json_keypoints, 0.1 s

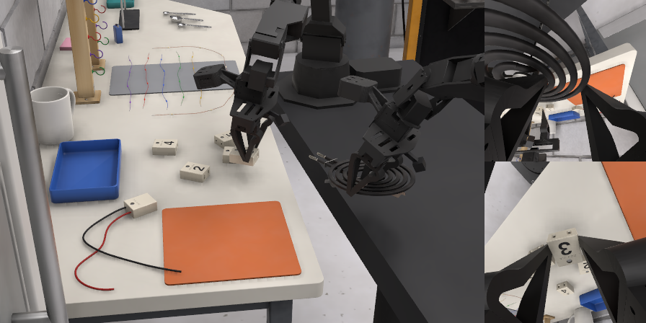R 329 -90 56, 14 -8 -99, 53 84 0, 34. L 204 108 85, 42 -22 -88, 72 67 18, 42. Camera 586 959 639, -20 -85 -49, -97 23 0
{"right": {"points": [312.9, -79.7, 174.0, 314.7, -112.7, 55.5, 343.7, -66.8, 55.6]}, "left": {"points": [152.9, 134.4, 189.9, 226.1, 128.3, 90.1, 181.7, 86.9, 79.1]}}

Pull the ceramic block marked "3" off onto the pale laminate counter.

{"right": {"points": [325.3, -80.3, 162.7, 332.8, -108.2, 44.2, 353.5, -69.0, 44.5]}, "left": {"points": [153.0, 134.6, 189.8, 222.5, 124.9, 89.1, 185.4, 90.4, 80.1]}}
